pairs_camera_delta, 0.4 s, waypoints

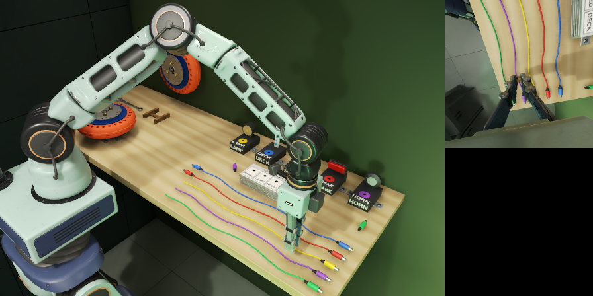R 169 224 903, 0 84 55, 61 -43 66, 12. Base. Camera 1621, 1 -84 -55

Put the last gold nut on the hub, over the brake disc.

position x=-60 y=-67 z=+28 rotation rx=+0.0 ry=-22.2 rz=-14.2 grip=-12 | base forward=+0 left=+0 turn_left=+0.0
